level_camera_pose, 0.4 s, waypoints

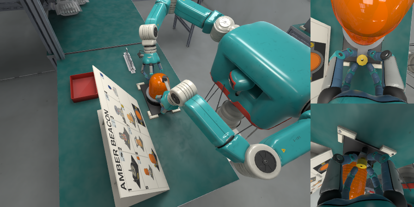R 30 587 592, 15 88 -45, 99 -16 0, 35, tips 0 -24 123, 25 0 123, 0 25 123, -24 0 123. L 88 588 431, -16 89 43, 37 -35 86, 36, tips 0 25 123, 25 0 123, 0 -25 124, -24 0 123. Camera 1398, 6 81 59, 100 -7 0
R507647398515588455599484500035t500500500i500500500m500500500r500500500 L522647358484589543537465586036t500500500i500500500m500500500r500500500

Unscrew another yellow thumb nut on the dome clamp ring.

R507647398514589456554456428035t500501500 L522647358484589543594500535036t500499499
